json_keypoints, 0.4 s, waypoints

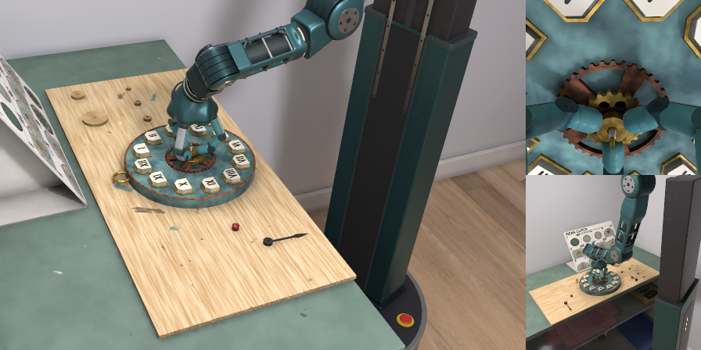R 426 -140 43, 1 1 -100, 8 100 1, 20, tips 0 -19 136, 16 9 136, -16 9 136. Base. Camera 1219 749 889, -61 -53 -60, -70 71 9
{"arm": {"points": [424.7, -140.8, 162.7, 424.1, -160.2, 42.6, 427.4, -120.0, 42.8], "thumb": [0.0, -19.2, 135.7], "index": [15.6, 9.0, 135.8], "middle": [-15.7, 9.1, 136.1]}, "base": [0.0, 0.0, 0.000]}

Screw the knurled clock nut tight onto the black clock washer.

{"arm": {"points": [425.3, -140.7, 163.5, 415.3, -147.5, 43.5, 436.3, -133.0, 43.6], "thumb": [0.0, -10.4, 130.4], "index": [4.6, 2.0, 127.8], "middle": [-3.0, 2.3, 127.7]}}
